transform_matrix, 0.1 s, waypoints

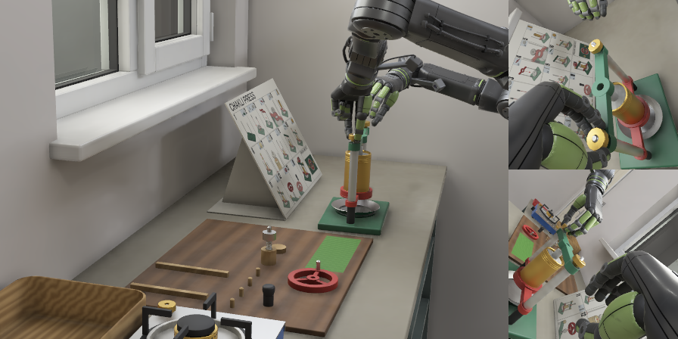R 553 -133 207, 11 59 -80, -15 80 58, 30, tips 15 25 124, 21 69 125, 4 70 125, -12 70 122, -28 72 109. L 456 129 219, 2 2 -100, -68 74 0, 20, tips 15 -27 124, 24 -61 126, 6 -61 125, -10 -41 57, -21 -40 52. Base. Camera -394 1657 588, 57 -78 -25, -80 -60 2
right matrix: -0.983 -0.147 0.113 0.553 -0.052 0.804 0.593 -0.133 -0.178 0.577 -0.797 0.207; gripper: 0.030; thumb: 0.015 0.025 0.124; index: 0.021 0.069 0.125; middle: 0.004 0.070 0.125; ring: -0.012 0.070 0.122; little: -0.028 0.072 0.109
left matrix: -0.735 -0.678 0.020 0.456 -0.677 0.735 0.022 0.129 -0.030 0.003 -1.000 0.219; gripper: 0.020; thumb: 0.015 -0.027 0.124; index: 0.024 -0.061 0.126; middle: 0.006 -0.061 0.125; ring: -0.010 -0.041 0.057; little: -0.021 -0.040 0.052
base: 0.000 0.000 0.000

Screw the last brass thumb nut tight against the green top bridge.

right matrix: -0.983 -0.146 0.112 0.554 -0.053 0.809 0.586 -0.133 -0.177 0.570 -0.802 0.208; index: 0.021 0.070 0.125; ring: -0.012 0.071 0.122
left matrix: -0.828 -0.561 0.015 0.457 -0.561 0.828 0.006 0.128 -0.015 -0.004 -1.000 0.219; gripper: 0.005; thumb: 0.015 -0.041 0.120; index: 0.023 -0.053 0.123; middle: 0.005 -0.054 0.122; ring: -0.010 -0.042 0.056; little: -0.021 -0.041 0.051
